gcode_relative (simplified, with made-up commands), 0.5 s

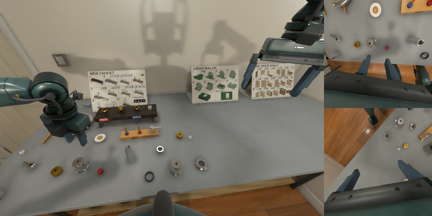R 420 -309 393, 0 1 -100, 42 91 1, 110. L 365 301 213, 2 17 -99, -14 -98 -17, 40. Base. Head 0 36. Camera 119 0 538, 80 1 -59, 1 -100 0

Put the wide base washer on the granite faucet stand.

M100 (base) 71.8 -53.5 -7.3
